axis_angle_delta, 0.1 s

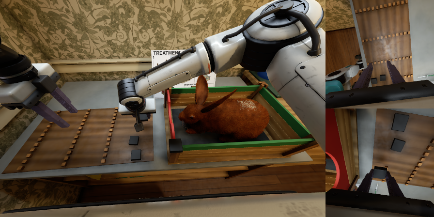R 469 75 904, 38 1 -93, -3 100 0, 43. L 389 317 1027, 0 0 -100, 100 0 0, 51. Base. Head -3 50. Camera 147 -4 1340, 64 -3 -77, -5 -100 0

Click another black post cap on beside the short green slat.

right position: 0.1 -0.4 6.4; rotation: -0.64 0.75 -0.19 0.3; gripper: 3.3
left position: 0.0 0.0 0.0
base: 0.0 0.0 0.0
head: 0.1 -0.1
